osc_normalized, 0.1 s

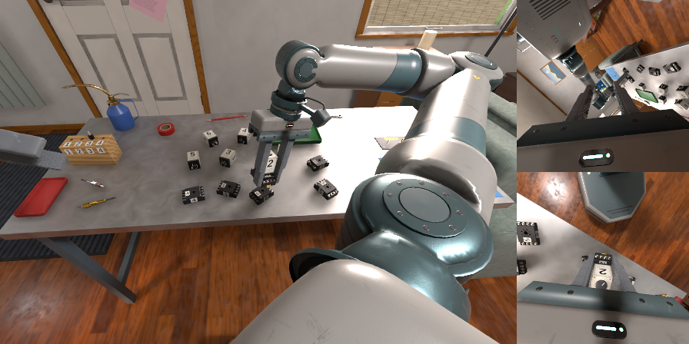R 337 -363 118, 3 26 -96, 36 90 26, 39. L 470 -51 326, -67 -65 -36, 56 -13 -82, 51. Camera 107 -63 524, 46 -53 -71, -76 -65 0

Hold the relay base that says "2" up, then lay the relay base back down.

[-0.024, -0.099, -0.061, -0.064, 0.011, -0.101, 0.54, 0.000, 0.000, 0.000, 0.000, 0.000, 0.000, 0.20]
